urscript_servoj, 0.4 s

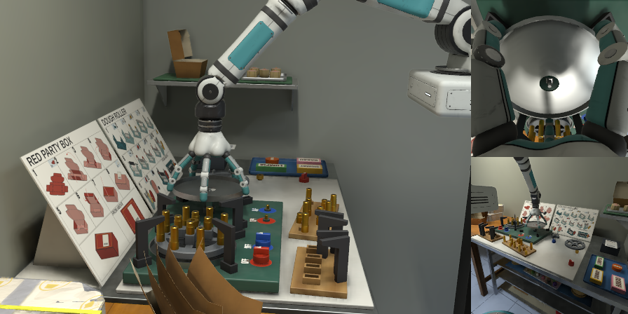R joints -8 63 76 0 41 -117, 683 93 108, 0 0 -100, -58 81 0, 158, tips 0 -100 140, 95 -31 140, 59 81 140, -59 81 140, -95 -31 140. Torso joints 828. Base. Camera 497 1464 525, 9 -97 -24, -100 -9 2
servoj([-0.1459, 1.1016, 1.3209, 0.0030, 0.7185, -2.0503])
rq_move(0)
set_thumb([0.000, -0.100, 0.140])
set_index([0.095, -0.031, 0.140])
set_middle([0.059, 0.081, 0.140])
set_ring([-0.059, 0.081, 0.140])
set_little([-0.095, -0.031, 0.140])
set_torso([0.828])
set_base([0.000, 0.000, 0.0000])

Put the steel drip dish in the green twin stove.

servoj([-0.1455, 1.1963, 1.2703, 0.0112, 0.6659, -2.0571])
set_thumb([0.000, -0.078, 0.147])
set_index([0.063, -0.021, 0.150])
set_middle([0.039, 0.053, 0.150])
set_ring([-0.040, 0.053, 0.150])
set_little([-0.063, -0.021, 0.150])
